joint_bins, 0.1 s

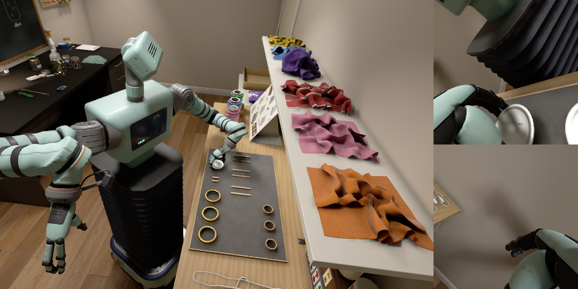R joints 113 117 -84 127 -145 125 -136, 359 -460 321, 0 0 -100, 50 -87 0, 81, tips 13 -10 103, 18 89 104, 3 90 105. L joints 6 49 -4 126 132 -121 -26, 281 247 35, -1 -1 -100, 34 94 -1, 63, tips 13 -2 105, 18 -77 105, 3 -78 105. Torso joints 254. Base. Camera 759 -533 852, -42 67 -61, 81 58 7

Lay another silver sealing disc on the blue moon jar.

128 128 128 128 128 128 128 255 128 128 128 128 128 128 128 128 128 128 128 128 128 128 128 128 153 128 128 128 128 128 128 128 128 128 128 128 128 128
